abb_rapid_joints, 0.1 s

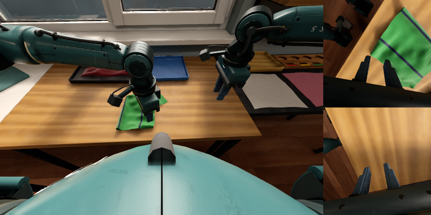R joints 118 48 -115 114 -74 81 -30, 412 -204 128, -1 -1 -100, 100 0 -1, 30. L joints 100 26 -99 117 96 -82 -154, 352 51 80, -1 1 -100, 90 43 0, 30. Torso joints 311. Base. Head 0 52. Camera 105 0 432, 62 0 -78, 0 -100 0
T_ROB_R: MoveAbsJ [117.9,48.4,-114.5,113.6,-74.3,80.9,-30.4], vmax, fine, tool0;
T_ROB_R: g_MoveTo 30.0;
T_ROB_L: MoveAbsJ [99.6,25.8,-99.4,117.2,95.7,-81.8,-154.2], vmax, fine, tool0;
T_ROB_L: g_MoveTo 30.2;
Set_torso [310.7];
Set_base [0.0,0.0,0.0];
Set_head [0.1,51.6];

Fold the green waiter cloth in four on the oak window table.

T_ROB_L: MoveAbsJ [99.3,25.8,-99.7,117.2,95.3,-81.6,-154.1], vmax, fine, tool0;
T_ROB_L: g_MoveTo 27.2;
